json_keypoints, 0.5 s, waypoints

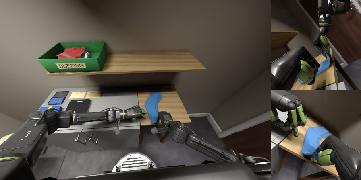R 341 -185 839, 15 6 -99, 99 -4 15, 0, tips 15 38 126, 16 53 126, 6 45 63, -10 43 56, -22 42 51. L 368 -91 857, 7 -68 -73, -5 73 -69, 0, tips 21 -44 80, 18 -46 124, 6 -43 74, -10 -40 66, -22 -38 60. Base. Camera 101 -7 1442, 67 -5 -74, -8 -100 0
{"right": {"points": [323.5, -192.6, 957.6, 331.5, -184.8, 837.7, 351.2, -185.6, 840.6], "thumb": [14.7, 38.0, 125.6], "index": [16.3, 53.0, 126.0], "middle": [6.1, 44.6, 62.9], "ring": [-10.1, 43.2, 55.9], "little": [-21.8, 41.8, 51.0]}, "left": {"points": [360.4, -9.0, 944.4, 367.8, -83.7, 850.2, 368.8, -98.2, 864.0], "thumb": [20.8, -44.0, 80.2], "index": [17.6, -46.1, 124.0], "middle": [6.0, -43.5, 74.1], "ring": [-10.1, -40.3, 66.2], "little": [-21.9, -38.4, 60.2]}, "base": [0.0, 0.0, 0.000]}

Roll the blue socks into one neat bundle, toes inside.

{"right": {"points": [367.8, -194.0, 955.2, 338.3, -185.8, 838.8, 358.0, -186.2, 835.5], "thumb": [15.9, 54.5, 119.9], "index": [18.5, 38.6, 120.6], "middle": [6.1, 44.1, 63.3], "ring": [-10.4, 42.8, 56.0], "little": [-21.2, 41.0, 51.3]}, "left": {"points": [360.3, -9.0, 944.4, 367.7, -83.7, 850.2, 368.8, -98.2, 864.0], "thumb": [21.3, -44.6, 80.8], "index": [17.4, -47.2, 124.9], "middle": [5.9, -43.7, 73.9], "ring": [-10.1, -40.4, 66.5], "little": [-21.8, -38.4, 60.1]}, "base": [0.0, 0.1, 0.000]}
